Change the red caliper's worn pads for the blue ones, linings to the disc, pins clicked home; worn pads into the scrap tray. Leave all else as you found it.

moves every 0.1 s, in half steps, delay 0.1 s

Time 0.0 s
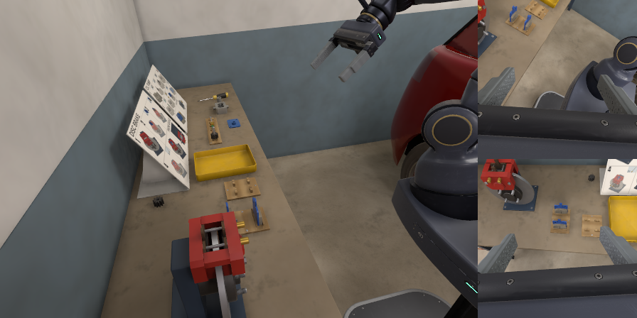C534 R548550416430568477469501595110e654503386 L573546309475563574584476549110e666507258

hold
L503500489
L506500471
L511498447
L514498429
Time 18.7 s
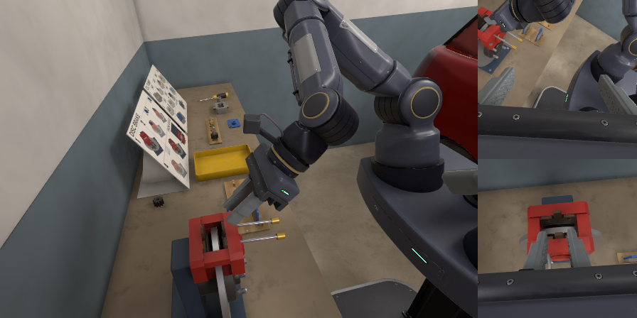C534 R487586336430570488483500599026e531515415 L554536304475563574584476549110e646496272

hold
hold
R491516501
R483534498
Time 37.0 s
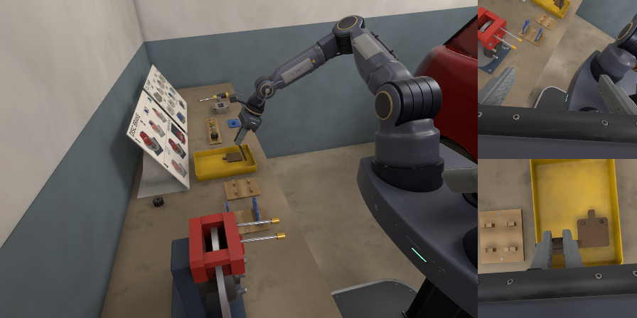C534 R487629471451587491482500598013e585542484 L554536305475563574584476549110e646496272

hold
hold
R503518498
R503540498500498500500
R502550499
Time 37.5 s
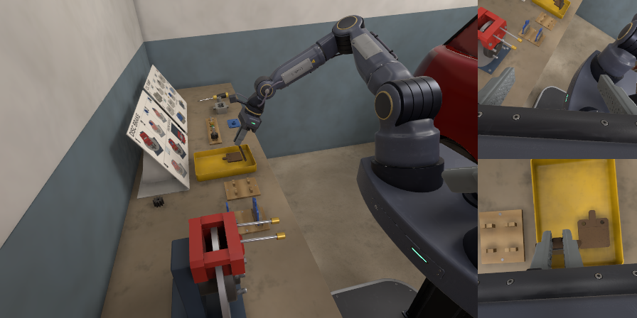C534 R487630471451587491482500598013e585543484 L554536305475563574584476549110e646496272

R499546498
R487536494e480534505
R473526493e470530501
R465524493e464528498
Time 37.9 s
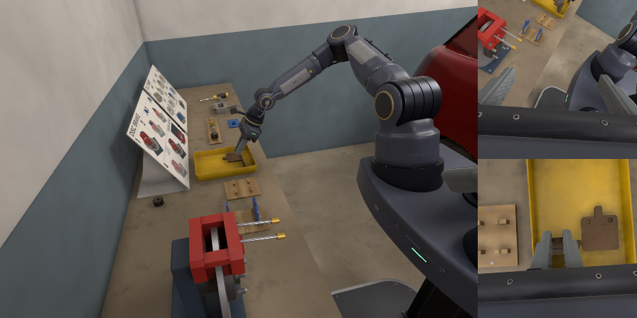C534 R486640471451587490481500598013e582550485 L554536305475563574584476549110e646496272

R464532494
R471540494
R474544495
R479538496
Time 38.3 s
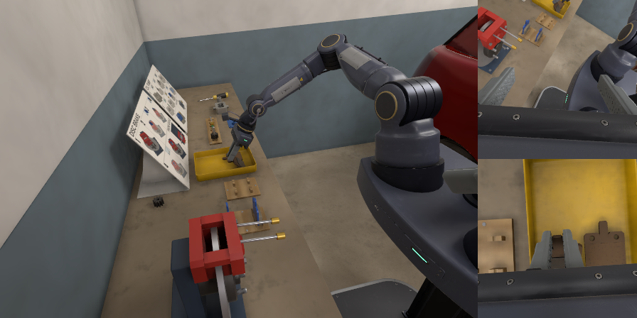C534 R478646469451587490480500598014e574556485 L554536305475563574584476549110e646496272

R486532496500500500512
R494520497
hold
hold
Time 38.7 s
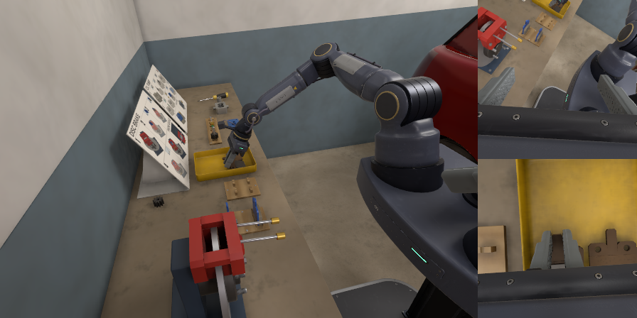C534 R474652468452587490480500598014e570561484 L554536305475563574584476549110e646496272

hold
hold
hold
hold
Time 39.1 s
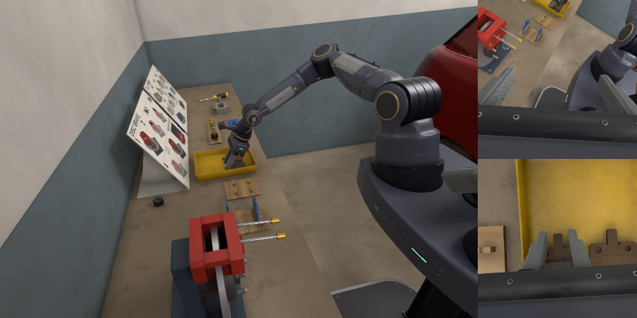C534 R475653468451587490481500598026e570561484 L554536305475563574584476549110e646496272

R500476500
R502452496
R509430481501502497500
R518424459501502490500
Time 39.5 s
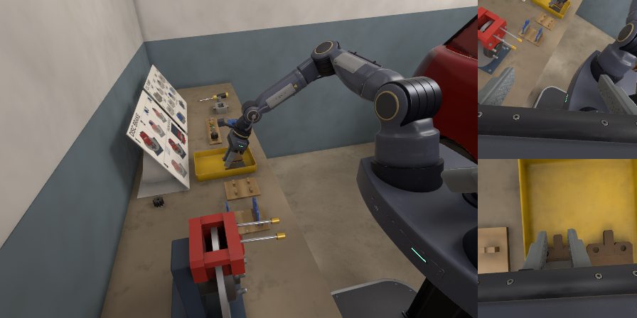C534 R474648468451587490481500598026e570558484 L554536305475563574584476549110e646496272

R524434435503500485500
R531454414505500481500e474432471
R538470403504502479500e467442468
R540478402504502479500e462452467
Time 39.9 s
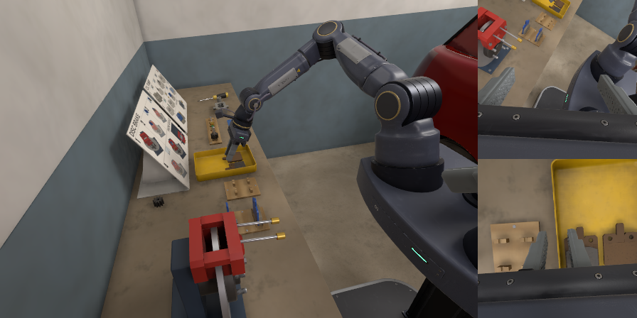C534 R479635456460591492481500598026e568543480 L554536305475563574584476549110e646496272

R541482399504500479500e459462466
R539484400504500479500e456470465
R540482398504500479500e455476464
R539482400502502480500
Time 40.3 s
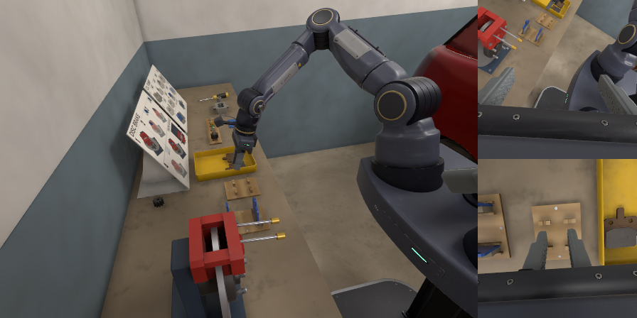C534 R487632435474596495482500598026e560534473 L554536305475563574584476549110e646496272

R540484402502502480500
R541488399504500479500
R539496400504500479500
R535504410502502480500e442516460
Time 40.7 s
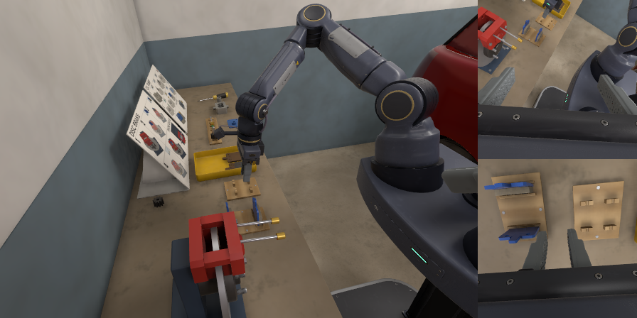C534 R495628414488599498483500599026e549531464 L554536305475563574584476549110e646496272

R528514433503500485500e450526471
R519518457501500490500
R509512481
R506504494
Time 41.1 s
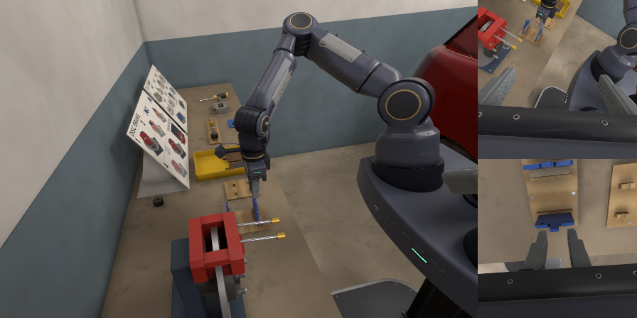C534 R500631399499600500484500599026e539535457 L554536305475563574584476549110e646496272

R503500501500500500500
hold
R500502500
R500518500
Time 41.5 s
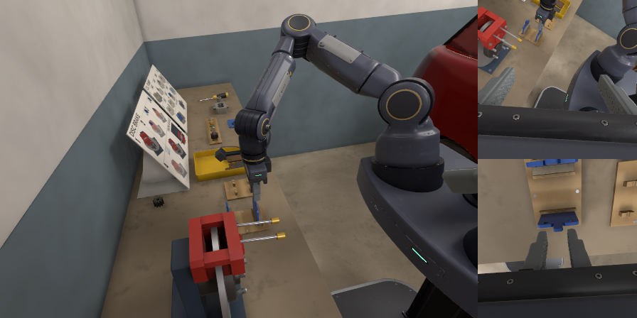C534 R501632399500600500484500599026e538535457 L554536305475563574584476549110e647496272

R499534503500498500500
R501536502
R503528501
R502516499
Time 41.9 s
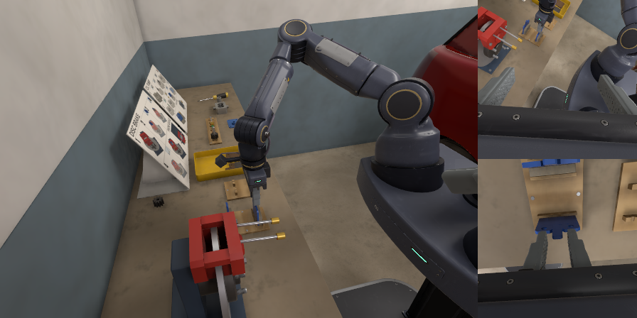C534 R500637399500600500483500599026e536539456 L554536305475563574584476549110e646496272

hold
hold
R503498501500500500474
hold
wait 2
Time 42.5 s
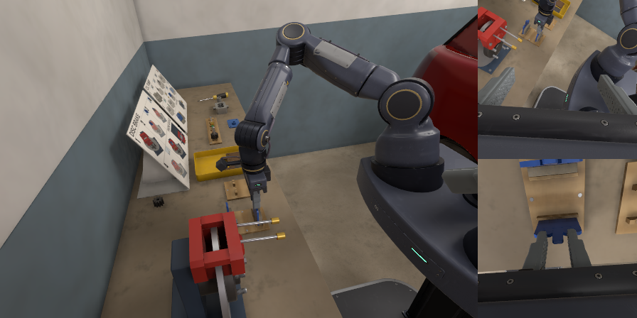C534 R501640399500600500483500599026e535540456 L554536305475563574584476549110e646496272

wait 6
R501500502
hold
hold
R501478502
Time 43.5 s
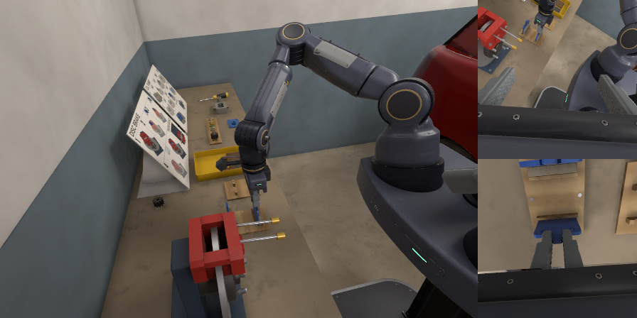C534 R501640399500600500483500599014e535540456 L554536305475563574584476549110e646496272

R502454499500496500500
R500442493500484500500
R499444487500472500500
R497446483500464500500e506486499
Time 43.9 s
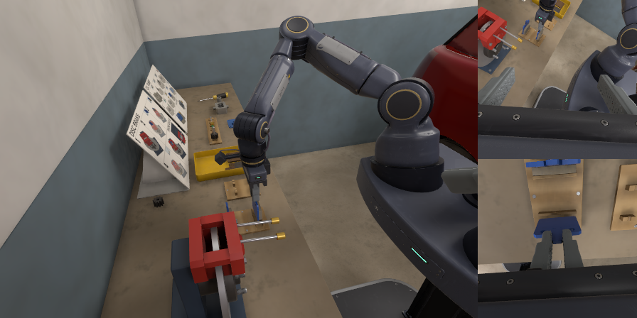C534 R500633399500600500478500598014e537536456 L554536305475563574584476549110e646496272

R496448481500460500500
R497450483500460500500
R496450481498460501500
R498448480498460501500
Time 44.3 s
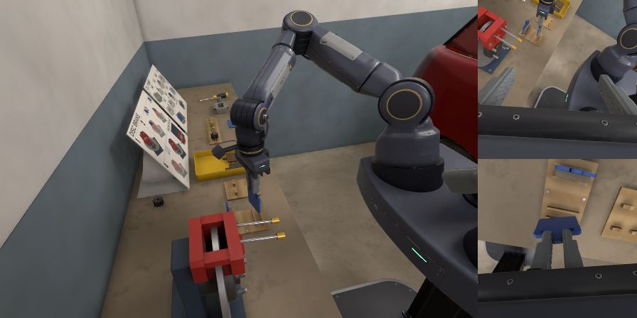C534 R499622395500600500453500588014e538532455 L554536305475563574584476549110e646496272

R498448480500460500500
R496448481500460500500
R496448481500458500500
R497450483500460500500
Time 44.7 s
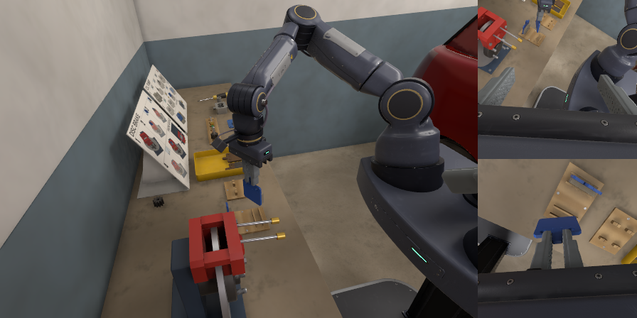C534 R498612391500600500429500571014e539529454 L554536305475563574584476549110e646496272

R498448480500460500500
R497450483500460500500e496498493
R497450483500460500500
R496452481500460500500
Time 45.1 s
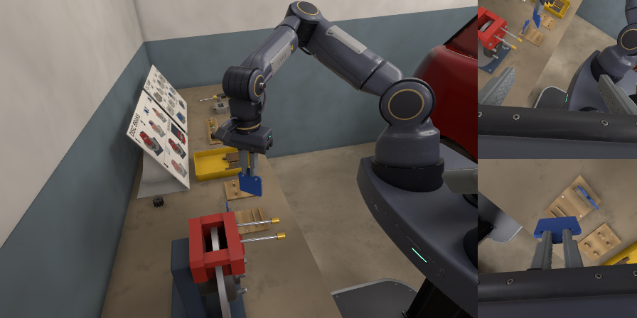C534 R497601387500600500411500546014e539527452 L554536305475563574584476549110e646496272

R497450479500460500500
R497452479500460500500
R497452479500460500500
R496454477500460500500
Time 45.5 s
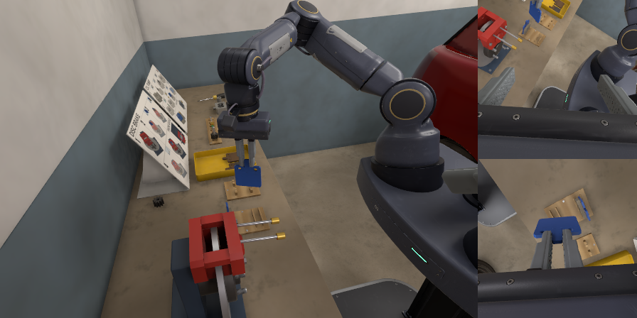C534 R496592383500600500402500519014e538526449 L554536305475563574584476549110e647496272

R495454475500460500500
R494456474500460500500
R494458471500460500500
R494458471500462500500e480506474
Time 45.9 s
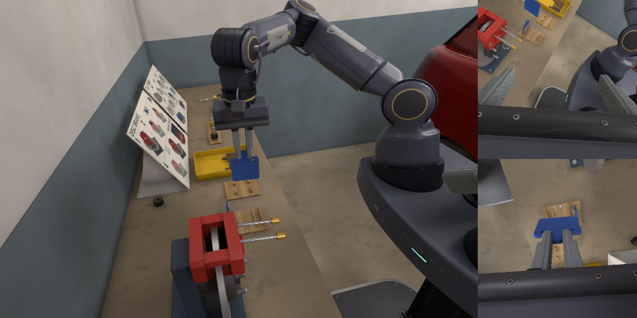C534 R495582378500600500401500489014e535525445 L554536305475563574584476549110e647496272

R493458469498460501500
R492460467498460501500
R493462465501460502500
R494462462500460500500
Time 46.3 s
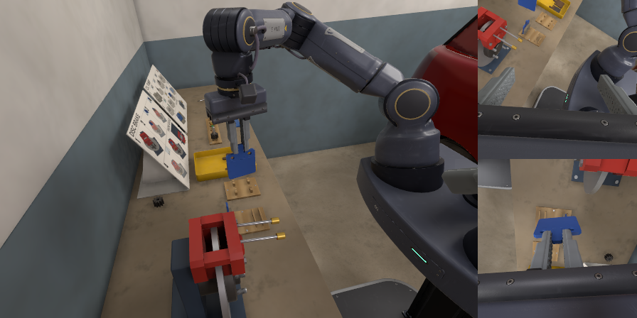C534 R493574371500600500408500461014e531526439 L554536305475563574584476549110e647496272

R494466462500460500500e491484457
R492470463500460500500e493482457
R492472463501460502500e496482458
R492478463500460500500e494488459
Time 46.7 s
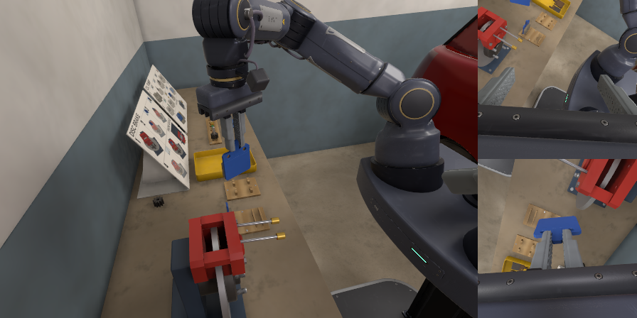C534 R491567363500600500423500436014e528524430 L554536305475563574584476549110e647496272

R492482463498460501500e493494460
R493488465498460501500
R492494463500460500500e488502460
R492500463500460500500e493496460
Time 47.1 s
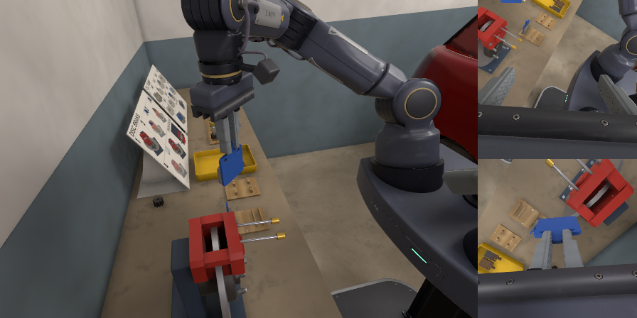C534 R489564355500600500445500416014e526523422 L554536304475563574584476549110e647497272

R492506463500460500500
R493514465501460502500
R491522466501460502500
R490528464498460501500
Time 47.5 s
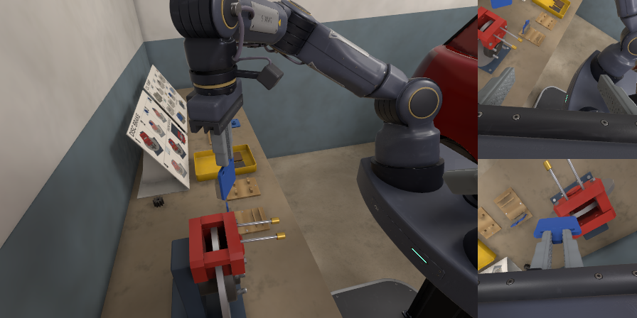C534 R487566347500600501472501404014e524524414 L554536304475563574584476549110e647496272

R492530463498462501500
R493532465500462500500
R493530469500462500500
R496524474500470500500
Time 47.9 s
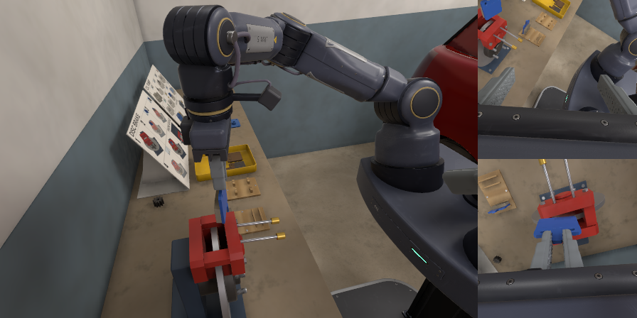C534 R485572340500600500500500400014e521529408 L554536304475563574584476549110e647496272

R497514483500480500500
R499506491
hold
hold
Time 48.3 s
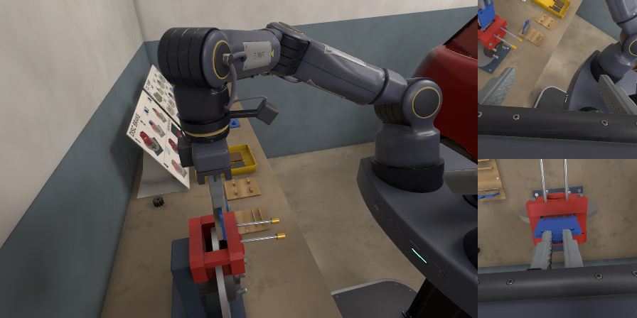C534 R484577335500600501517501401014e519532403 L554536304475563574584476549110e647496272

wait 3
R502496503
hold
hold
R504498502500498500500
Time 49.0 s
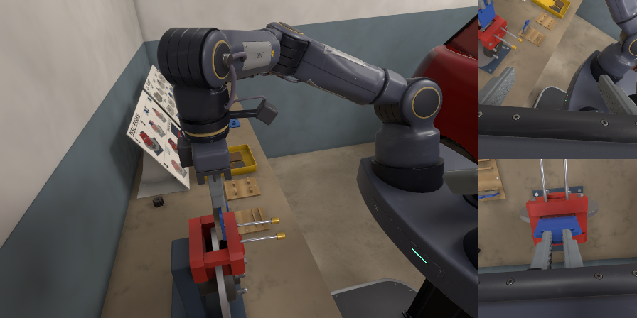C534 R483576335500600500517500401014e519532404 L554536304475563574584476549110e647496272

hold
hold
R501508502
R500520500498500501500
